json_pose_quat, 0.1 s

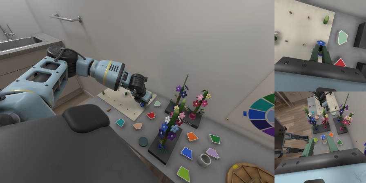R 463 -91 329, -8 67 -73, 99 12 0, 42. L 526 341 29, 36 5 -93, 12 -99 0, 13. Base. Head 44 42. Camera 177 58 523, 53 52 -67, 70 -71 0
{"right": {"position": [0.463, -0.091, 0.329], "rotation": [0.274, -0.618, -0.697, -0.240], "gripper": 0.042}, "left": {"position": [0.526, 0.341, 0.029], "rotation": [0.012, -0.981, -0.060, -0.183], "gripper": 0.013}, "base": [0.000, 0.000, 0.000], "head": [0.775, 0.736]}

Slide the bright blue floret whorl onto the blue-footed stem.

{"right": {"rotation": [0.274, -0.617, -0.697, -0.240]}, "left": {"position": [0.527, 0.339, 0.058], "rotation": [0.012, -0.981, -0.062, -0.183], "gripper": 0.000}}
